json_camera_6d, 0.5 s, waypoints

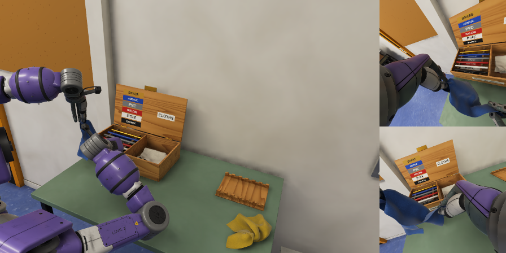R -339 90 1065, -55 31 77, 75 -21 63, 0, tips 15 41 125, 21 51 126, 4 47 125, -12 47 121. L -430 -30 1062, -7 88 48, 35 47 -81, 0, tips 15 -40 125, 21 -53 125, 4 -51 127, -12 -47 122. Base. Camera 787, 6 -89 -46
{"right": {"position": [-0.339, 0.090, 1.065], "rotation": [-0.360, -0.926, 0.114, 0.750, -0.214, 0.625], "gripper": 0.000, "thumb": [0.015, 0.041, 0.125], "index": [0.021, 0.051, 0.126], "middle": [0.004, 0.047, 0.125], "ring": [-0.012, 0.047, 0.121]}, "left": {"position": [-0.430, -0.030, 1.062], "rotation": [0.934, -0.111, 0.340, 0.351, 0.470, -0.810], "gripper": 0.000, "thumb": [0.015, -0.040, 0.125], "index": [0.021, -0.053, 0.125], "middle": [0.004, -0.051, 0.127], "ring": [-0.012, -0.047, 0.122]}, "base": [0.000, 0.000, 0.000]}

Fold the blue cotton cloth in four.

{"right": {"position": [-0.320, 0.081, 1.032], "rotation": [-0.590, -0.784, 0.191, 0.642, -0.312, 0.701], "gripper": 0.000, "thumb": [0.016, 0.054, 0.120], "index": [0.021, 0.042, 0.122], "middle": [0.004, 0.044, 0.124], "ring": [-0.012, 0.047, 0.121]}, "left": {"position": [-0.435, -0.016, 1.050], "rotation": [0.992, 0.001, 0.124, 0.107, 0.496, -0.862], "gripper": 0.000, "thumb": [0.016, -0.052, 0.120], "index": [0.020, -0.047, 0.123], "middle": [0.004, -0.046, 0.123], "ring": [-0.012, -0.048, 0.122]}, "base": [0.000, 0.000, 0.000]}
